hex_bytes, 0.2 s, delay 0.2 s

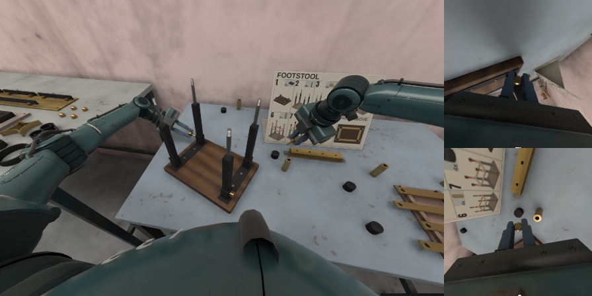R 255 350 381, -9 94 33, 32 34 -88, 16. L -145 427 506, 81 58 -5, 45 -57 68, 16. Base. Head 10 46. Camera 485, 0 72 70, 100 0 0

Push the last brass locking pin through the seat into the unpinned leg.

7118D8881849607AEEFFC7FC803800800800800FFA800800800800800
